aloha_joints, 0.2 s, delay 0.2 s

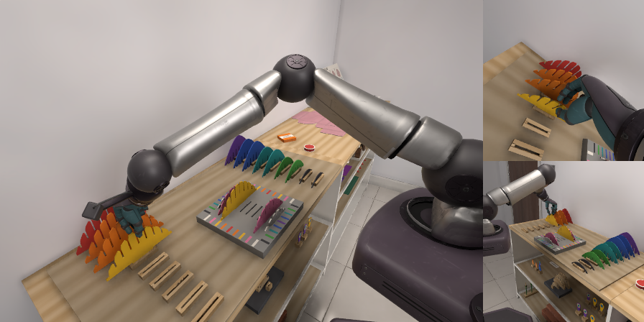R joints -15 68 63 79 -104 61 86, 529 461 111, 5 1 -100, 96 27 5, 14, tips 15 32 124, 23 61 125, 6 61 125, -10 40 66, -22 39 60. Torso joints 662. Base. Camera 14 503 524, 71 -52 -48, -61 -79 -5
[-0.265, 1.181, 1.104, 1.371, -1.815, 1.071, 1.500, 0.14, 0.015, 0.032, 0.124, 0.023, 0.061, 0.125, 0.006, 0.061, 0.125, -0.010, 0.040, 0.066, -0.022, 0.039, 0.060, 0.662, 0.000, 0.000, 0.000]

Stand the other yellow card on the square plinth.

[-0.274, 1.191, 1.092, 1.366, -1.822, 1.070, 1.516, 0.14, 0.015, 0.033, 0.124, 0.023, 0.062, 0.126, 0.006, 0.062, 0.125, -0.010, 0.041, 0.065, -0.021, 0.039, 0.060, 0.662, 0.000, 0.000, 0.000]
